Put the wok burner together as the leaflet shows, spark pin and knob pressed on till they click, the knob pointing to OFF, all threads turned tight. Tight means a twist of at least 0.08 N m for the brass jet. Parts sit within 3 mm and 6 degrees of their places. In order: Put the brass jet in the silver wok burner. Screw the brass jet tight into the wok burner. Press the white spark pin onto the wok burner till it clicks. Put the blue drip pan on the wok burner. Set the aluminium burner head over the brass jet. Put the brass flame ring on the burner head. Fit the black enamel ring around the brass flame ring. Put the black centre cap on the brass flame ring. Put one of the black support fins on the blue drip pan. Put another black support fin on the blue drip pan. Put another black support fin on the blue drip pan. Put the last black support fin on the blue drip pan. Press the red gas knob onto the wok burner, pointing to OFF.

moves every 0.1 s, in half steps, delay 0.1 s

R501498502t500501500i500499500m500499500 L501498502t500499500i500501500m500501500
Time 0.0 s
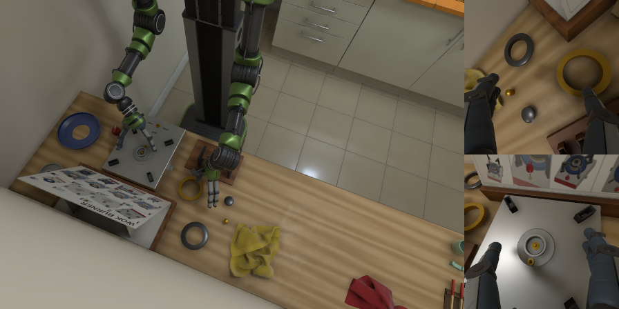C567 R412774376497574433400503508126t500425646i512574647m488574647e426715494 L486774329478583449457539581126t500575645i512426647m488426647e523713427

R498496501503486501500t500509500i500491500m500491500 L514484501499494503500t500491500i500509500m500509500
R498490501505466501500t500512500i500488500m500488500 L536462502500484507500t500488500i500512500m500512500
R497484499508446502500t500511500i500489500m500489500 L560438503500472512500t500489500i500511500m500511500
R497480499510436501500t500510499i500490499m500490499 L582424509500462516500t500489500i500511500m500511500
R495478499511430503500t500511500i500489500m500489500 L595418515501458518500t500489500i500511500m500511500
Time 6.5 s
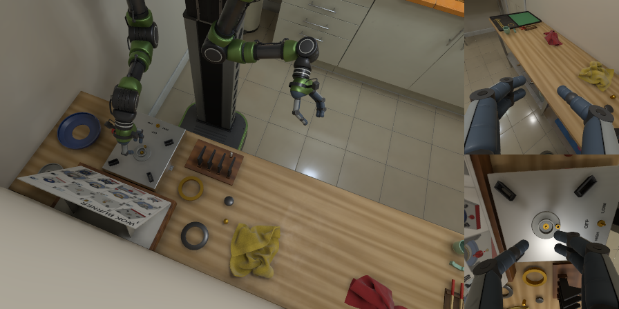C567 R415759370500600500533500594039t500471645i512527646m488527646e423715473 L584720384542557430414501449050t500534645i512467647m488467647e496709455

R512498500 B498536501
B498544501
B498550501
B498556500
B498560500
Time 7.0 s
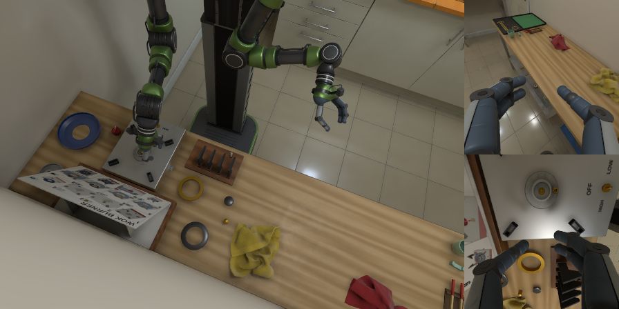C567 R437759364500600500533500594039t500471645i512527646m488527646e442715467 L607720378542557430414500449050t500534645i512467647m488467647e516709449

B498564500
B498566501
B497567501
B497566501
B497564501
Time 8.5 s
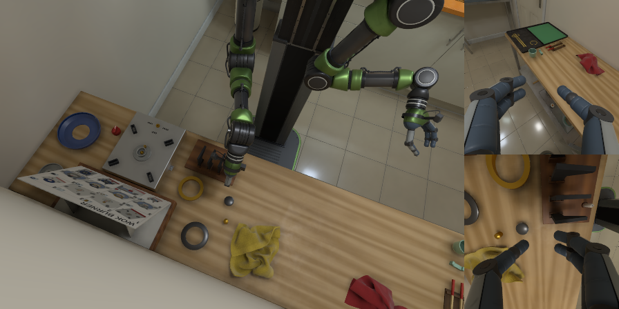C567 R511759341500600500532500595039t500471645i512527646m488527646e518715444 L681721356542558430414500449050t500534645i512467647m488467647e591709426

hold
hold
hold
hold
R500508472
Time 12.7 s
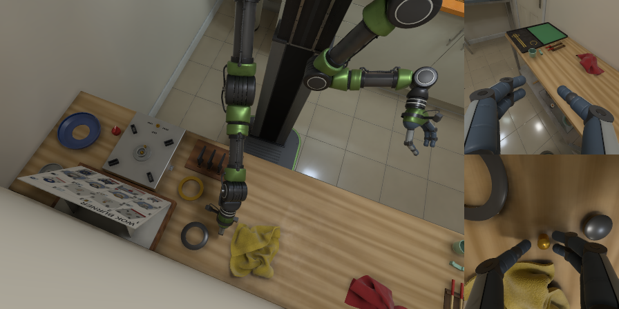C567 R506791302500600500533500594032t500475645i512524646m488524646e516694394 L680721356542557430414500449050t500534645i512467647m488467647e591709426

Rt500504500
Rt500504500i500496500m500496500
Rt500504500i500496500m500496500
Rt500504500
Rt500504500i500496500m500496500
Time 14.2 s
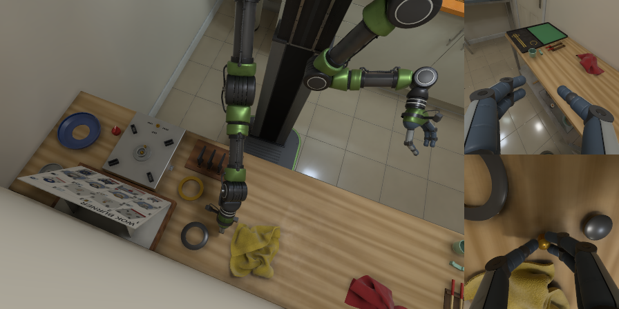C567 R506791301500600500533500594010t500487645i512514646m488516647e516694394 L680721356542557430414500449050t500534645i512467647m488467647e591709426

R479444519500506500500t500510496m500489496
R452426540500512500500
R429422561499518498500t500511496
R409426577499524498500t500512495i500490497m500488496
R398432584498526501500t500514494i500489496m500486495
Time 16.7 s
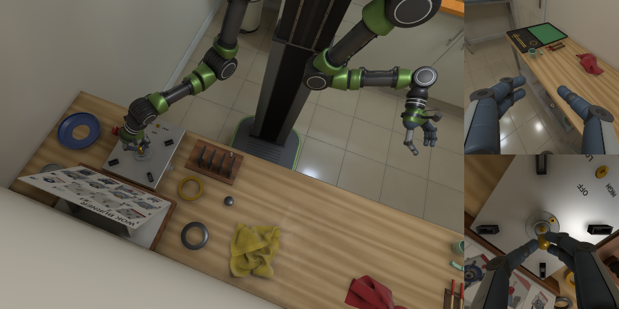C567 R416768373497600498589503546009t500488644i512513646m488515646e499712437 L680720356542557430414500449050t500534645i512467647m488467647e591709426

R496512505
R499506503i500489495m500486494
hold
hold
hold
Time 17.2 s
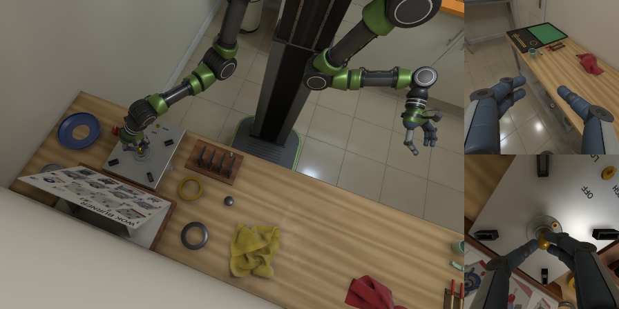C567 R415771373496600498589504546009t500487645i512512646m488515646e499712437 L680720356542557430414500449050t500534645i512467647m488467647e591709426

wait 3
R504498502
hold
hold
R503496501
hold
hold
R502508499501500497500
R501516497503500493500
R501520497
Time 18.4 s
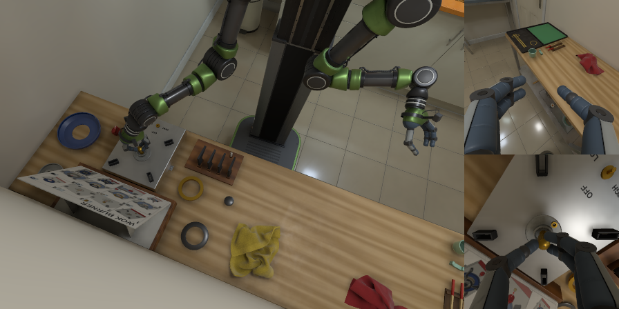C567 R415771373497600499589503546009t500487645i512512646m488515646e499712437 L680720356542557430414500449050t500534645i512467647m488467647e591709426

R501518497501500495500
R503516501
R501510502
R501508502
R501508502
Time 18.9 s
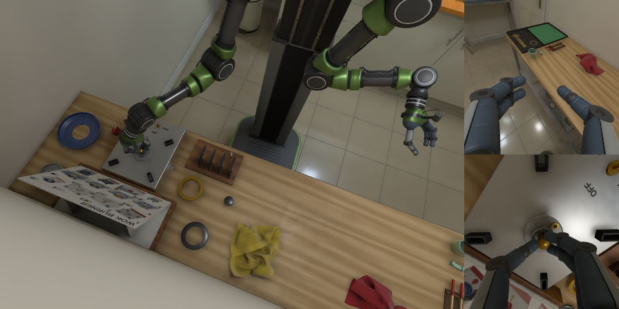C567 R415775373500600500589500546009t500487645i512512645m488515646e497711436 L680720356542557430414500449050t500534645i512467647m488467647e591709426

hold
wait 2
R504502500500502500500
hold
R504502500500504500500
hold
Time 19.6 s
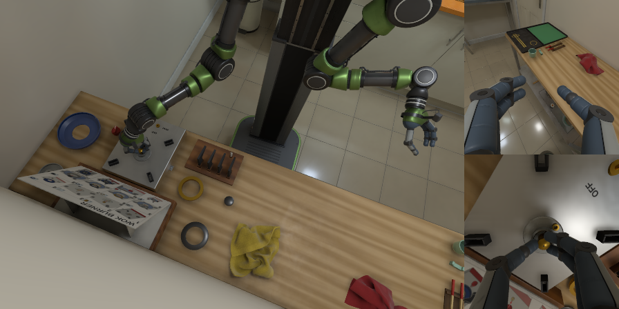C567 R415775373500600500589500545009t500487645i512512645m488514646e497711436 L680720356542557430414500449050t500534645i512467647m488467647e591709426

R504500500500504500500
R504500500500512500500
R504502500500546500500
R504502500500584500500
R504502500500618500500
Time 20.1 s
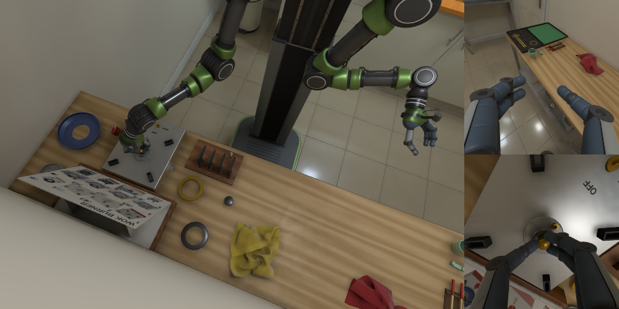C567 R415775373500600500593500538009t500487645i512512645m488514646e497711435 L680720356542557430414500449050t500534645i512467647m488467647e591709426

R504502500500640500500
R504502500501650502500
R504500500502656503500
R504500500502658503500
R504500500502658503500i500491497
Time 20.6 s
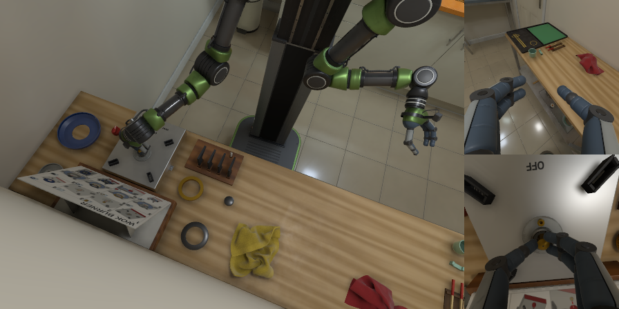C567 R415775374501600499588499453009t500486645i512512645m488513645e490707426 L680720356542557430414500449050t500534645i512467647m488467647e591709426

R503500498501658502500
R503500498503658501500
R503500498502658499500
R502500499502656499500
R502500499502624499500
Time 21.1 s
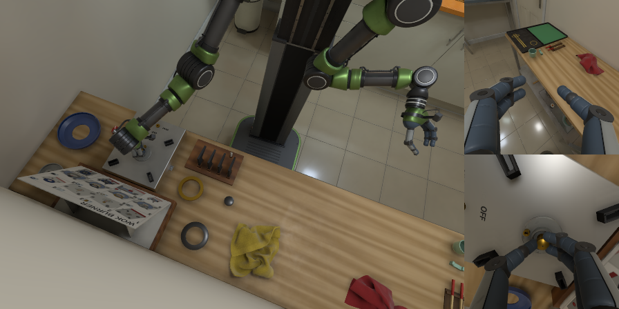C567 R416775374499600499501499400009t500486645i512511645m488513645e476695413 L680720356542557430414500449050t500534645i512467647m488467647e591709426

R503500501502578499500
hold
hold
hold
R500500500499502498500
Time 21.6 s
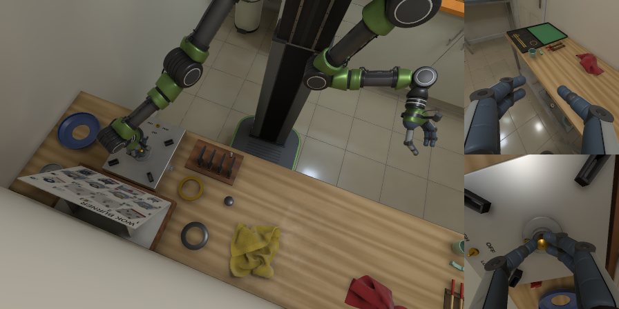C567 R416775374499600501449500414009t500486645i512511645m488513645e469688411 L680720356542557430414500449050t500534645i512467647m488467647e591709426

hold
hold
hold
R500500500498496501500t500514495i500493498m500489496
R498500501498484501500t500506498i500497499m500495498
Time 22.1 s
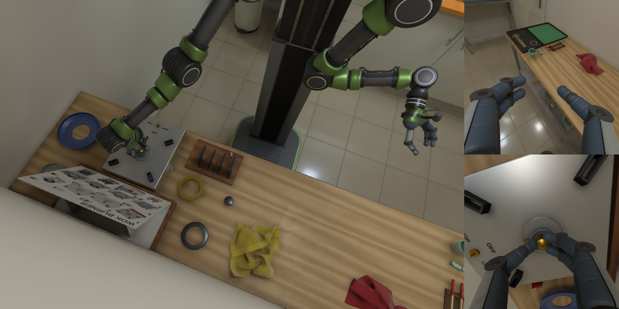C567 R416775374500600500448500414009t500486645i512511645m488513645e468688410 L680720356542557430414500449050t500534645i512467647m488467647e591709426

R497500502498446501500t500499500i500501500m500501500
R497500502499402503500t500498500i500502500m500502500
R497500502501368502500t500497500i500503500m500503500
R499500503501350502500i500503500m500504500
R499498503503346501500m500502500
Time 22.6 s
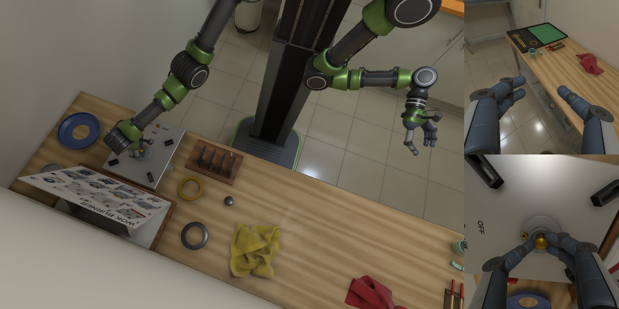C567 R415776373500600499497499400016t500482646i512514646m488515645e474693412 L680720356542557430414500449050t500534645i512467647m488467647e591709426

R502496503504344502500
R502496503502344503500
R502496503502344503500
R502498503502344503500
R501498502502344503500
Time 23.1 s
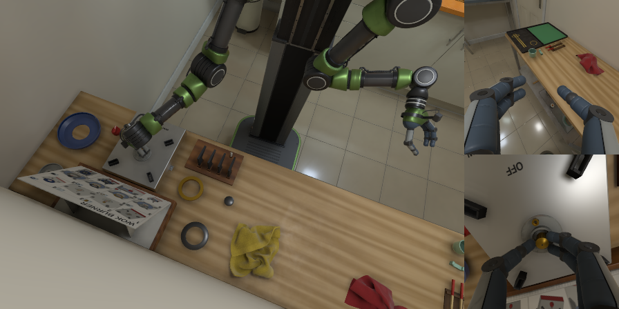C567 R415776373501600499586499448017t500482645i512516646m488516645e489705424 L680720356542557430414500449050t500534645i512467647m488467647e591709426

R499498503499350503500
R498496501499358503500t500499500i500501500m500501500
R497496499498390504500i500502501m500502501
R497496499498432504500i500503501
Rt500499500m500502501
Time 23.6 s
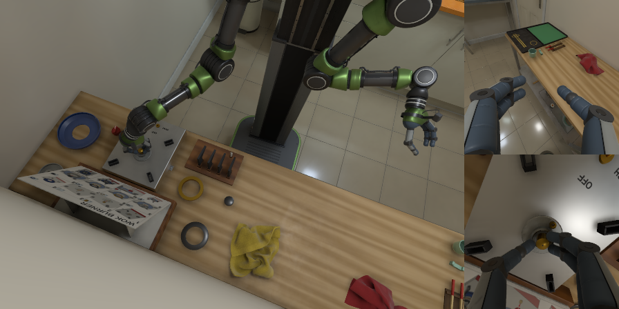C567 R415776373501600500592499538019t500481645i512517646m488517646e496711435 L680720356542557430414500449050t500534645i512467647m488467647e591709426

hold
hold
hold
R502498503500502500500t500501500i500498500m500499500
Rt500505500i500495500m500496500
R502496503500504500500
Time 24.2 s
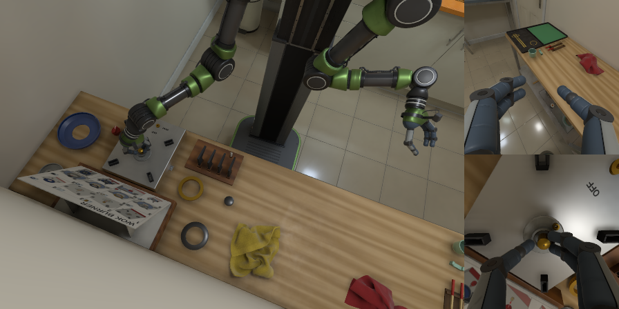C567 R415776373500600500589500545020t500480645i512518647m488518646e497711436 L680720356542557430414500449050t500534645i512467647m488467647e591709426

R502496503t500505500i500495500m500496500
R502498503500504500500t500505500i500495500m500495500
R501498502500512500500t500501500i500499500m500499500
R502498503500546500500t500506497i500495498m500495498
R502498503500584500500t500512494i500490496m500490496
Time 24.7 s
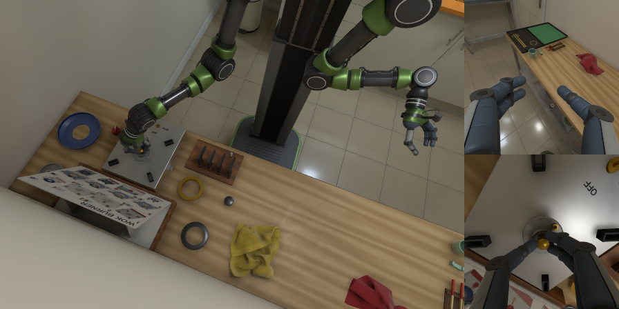C567 R415775373500600500591500541013t500485646i512514647m488515647e497711436 L680720356542557430414500449050t500534645i512467647m488467647e591709426

R502498503500618500500t500517491i500487494m500487494
R502498503500638500500t500516492i500489495
R502496503501650502500t500516493
R502496503502656503500m500489496
R502496503502658503500i500489496
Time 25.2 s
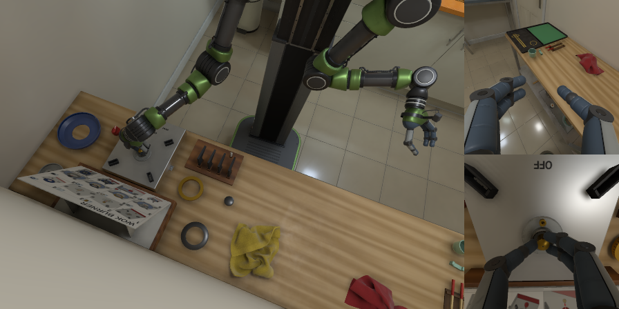C567 R415776374501600499592498462009t500486644i512512646m488513646e493708429 L680720356542557430414500449050t500534645i512467647m488467647e591709426

R502496503501658502500
R501496502503656501500
R501496502502656499500
R501496502502656499500
R503496501502656499500
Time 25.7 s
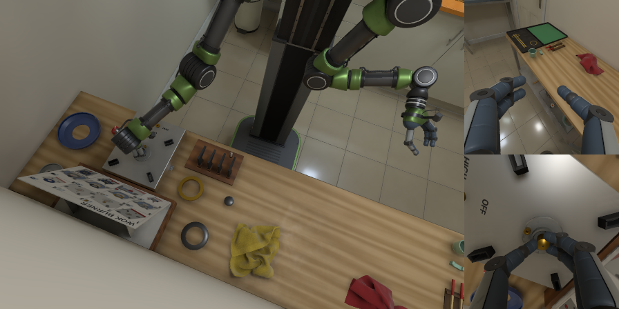C567 R416776374499600499512499401009t500486644i512512646m488513646e480698416 L680720356542557430414500449050t500534645i512467647m488467647e591709426

R501494502503624498500
R501494502502578496500
hold
R499496503499514498500
hold
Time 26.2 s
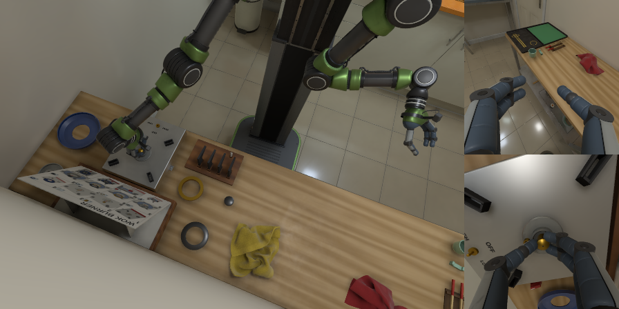C567 R416776374500600501450500414009t500486644i512512646m488513646e469688411 L680720356542557430414500449050t500534645i512467647m488467647e591709426

hold
R499494503498496501500t500514494i500490496m500490496
R497494502497484499500t500506497i500495498m500495498
R497494502497446499500t500499500i500501500m500501500
R497494502498402501500t500498500i500502500m500502500
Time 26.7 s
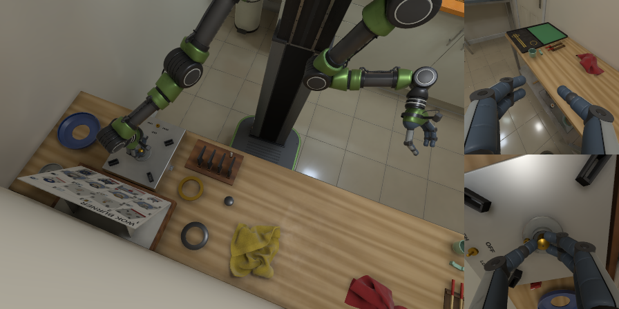C567 R416776374500600500452500412010t500486644i512512646m488513646e469689411 L680720356542557430414500449050t500534645i512467647m488467647e591709426

R497494502498368501500t500498500i500503500m500503500
R498496501501350502500t500498500i500502500m500504500
R501496502503346501500
R502498503504344502500i500500499
R502498503502344503500
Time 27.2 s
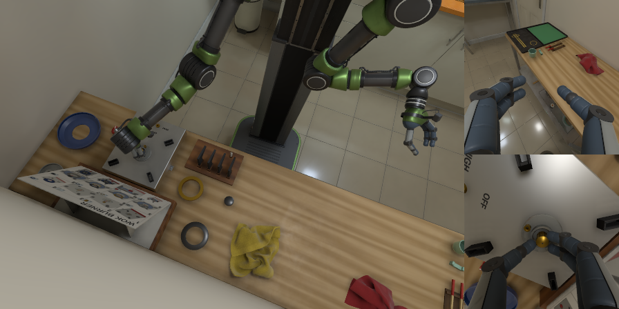C567 R415775373500600498538498407018t500482645i512517647m488517646e480698416 L680720356542557430414500449050t500534645i512467647m488467647e591709426

R500498504502344503500
R501496502499344503500t500501500
R501496502499344503500
R501498502499350503500
R500498500499356505500t500499500i500502500m500501500
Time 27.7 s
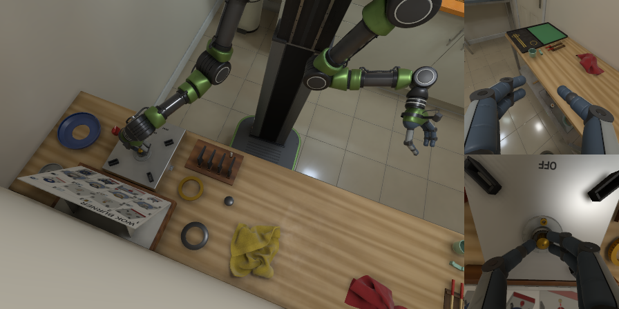C567 R415775373502600499599498488017t500483645i512517646m488518646e493708429 L680720356542557430414500449050t500534645i512467647m488467647e591709426

R497496499499390505500t500498500
hold
R497496502498470504500
Rt500499501i500501501
R501498502
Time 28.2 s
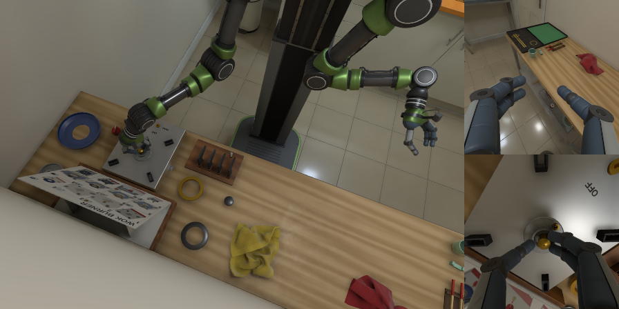C567 R415775373500600499589500545020t500481645i512518646m488518646e497711436 L680720356542557430414500449050t500534645i512467647m488467647e591709426

hold
Rt500502500i500498500
R504500502t500506500i500494500m500496501
R505502501502502499500
R505502501t500505500i500494500m500496500
R504502502502502499500t500506500i500494500m500500499
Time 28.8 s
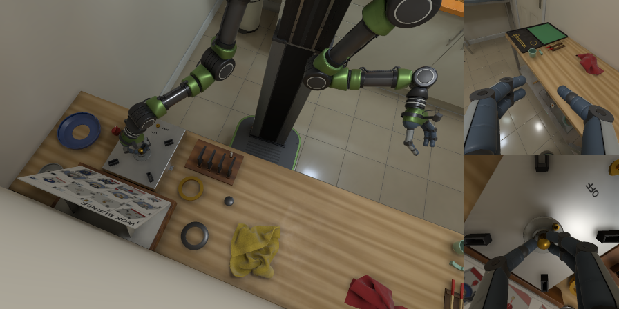C567 R415775373500600499589500545014t500485646i512515647m488516647e497711436 L680720356542557430414500449050t500534645i512467647m488467647e591709426

R504500502502504499500t500505498i500496499m500496499
R503500501500506500500t500511495i500492496m500491497
R504500502500534500500t500517491i500488494m500486495
R504500502499572498500i500488494
R504500502500610500500t500517492i500488495m500487495
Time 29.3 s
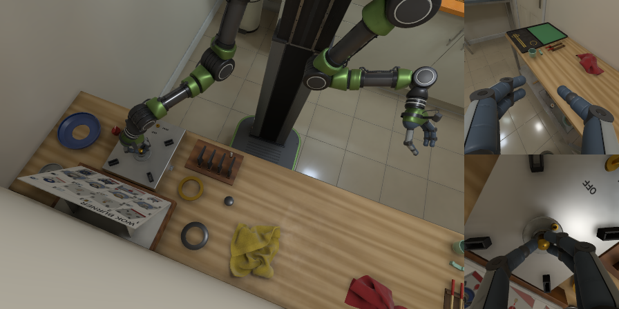C567 R415776373500600500593500537009t500487645i512512646m488514646e497711436 L680720356542557430414500449050t500534645i512467647m488467647e591709426

R504498502500634500500
R504498502501648502500i500489496
R504498502501656502500
R504498502504658502500
R504498502504658502500
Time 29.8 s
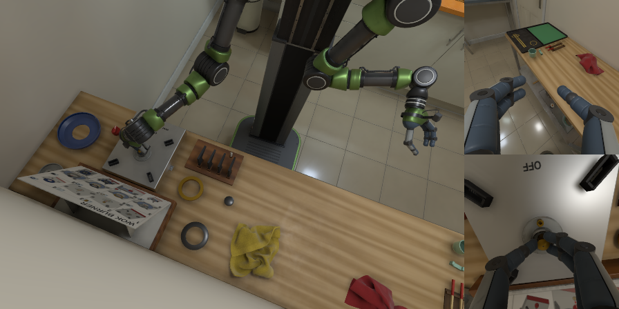C567 R415776374501600498586498449009t500487645i512512646m488514646e491707427 L680720356542557430414500449050t500534645i512467647m488467647e591709426

R504498502503658501500
R503498501503658501500
R503498501503658501500
R503498501503658498500
R503496501503636498500
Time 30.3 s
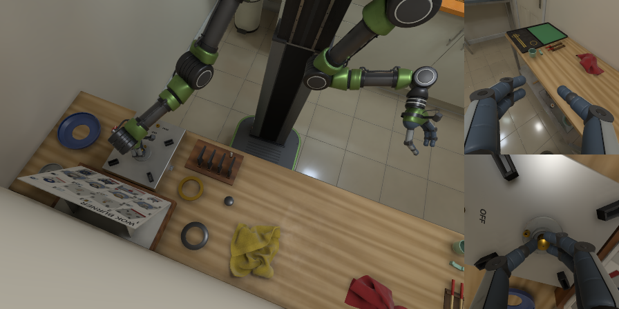C567 R416776374499600499497499400009t500487645i512512646m488514646e477696414 L680720356542557430414500449050t500534645i512467647m488467647e591709426

R501496502503592498500
hold
hold
hold
hold
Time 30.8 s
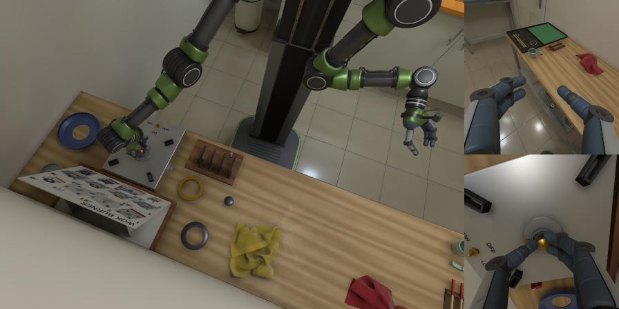C567 R416776374500600501449501414009t500487645i512512646m488514646e468688411 L680720356542557430414500449050t500534645i512467647m488467647e591709426

hold
R499496503498498501500t500510496i500494498m500493498
R497496502498488501500t500501500i500499500m500499500
R497496502498448501500t500499500i500501500m500501500
R497498502498404501500t500497500i500502500m500503500
R497498502498368501500t500497499i500504499m500504499
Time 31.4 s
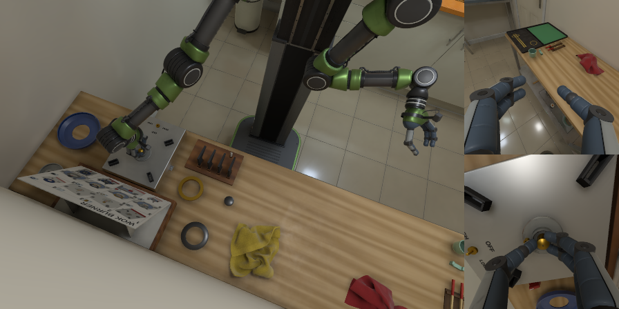C567 R416776374500600500455500410012t500485646i512513647m488514646e469689411 L680720356542557430414500449050t500534645i512467647m488467647e591709426

R497498502501352502500m500504500
R499496503502346503500i500503500m500502500
R502496503502344503500t500499500
R502496503502342503500
R502496503502344503500i500501500
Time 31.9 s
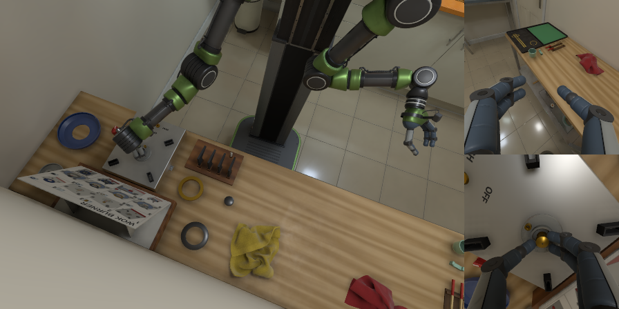C567 R415776373500600498547498412019t500482645i512517646m488518646e483701418 L680720356542557430414500449050t500534645i512467647m488467647e591709426

R502498503502344503500
R501498502499344503500t500499500i500501500
R501498502499350503500m500501500
R498496501498358504500
R497496499499390505500
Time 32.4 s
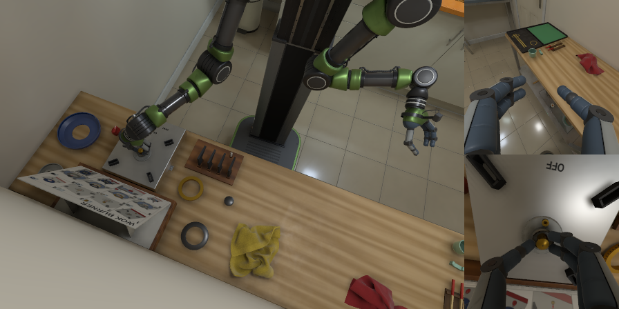C567 R415776373502600500600498498020t500481645i512518646m488518646e495709432 L680720356542557430414500449050t500534645i512467647m488467647e591709426

hold
R498498501
R501498502498490501500
R501498502
hold
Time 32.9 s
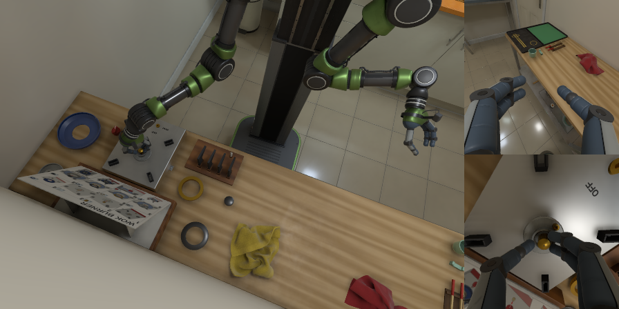C567 R415775373500600499590500545021t500480645i512518646m488519646e497711436 L680720356542557430414500449050t500534645i512467647m488467647e591709426

hold
Ri500499500m500499500
R504500502t500503500i500495500m500496500
hold
R504500502503502501500t500503500i500495500m500496500
R501498502503504501500t500504500i500495500m500496500
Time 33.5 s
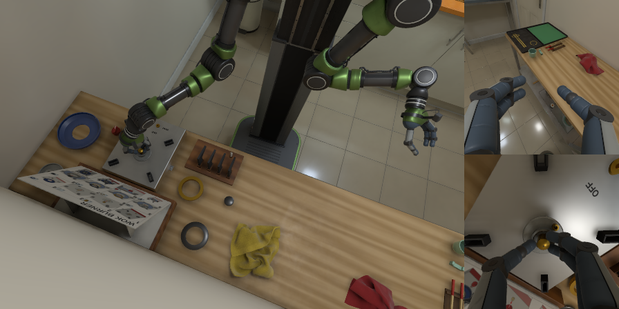C567 R415776373500600499589500545016t500483645i512515647m488516646e497711436 L680720356542557430414500449050t500534645i512467647m488467647e591709426

R501498502500512500500i500495500m500499500
R501498502500544500500t500501501i500499500m500501500
R501500502500582500500t500504498i500496498m500495498
R501500502500618500500t500509496i500493497m500491497
R501498502500640500500t500512494i500491496m500489496
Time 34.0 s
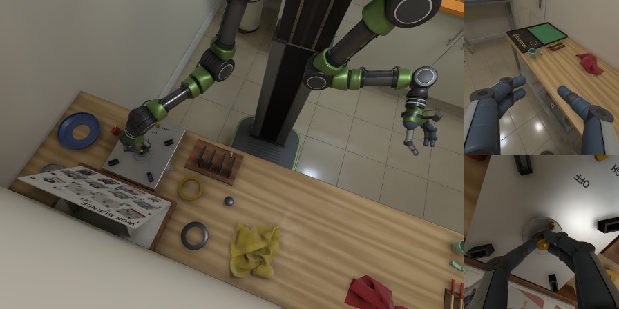C567 R415776374501600500598499520012t500485645i512512646m488515646e496711435 L680720356542557430414500449050t500534645i512467647m488467647e591709426

R501496502499652503500t500513494i500491496m500489496
R501496502502656503500t500514494i500490496m500488496
R501496502502656503500t500514494
R501496502504658502500
R501496502503658501500m500488495
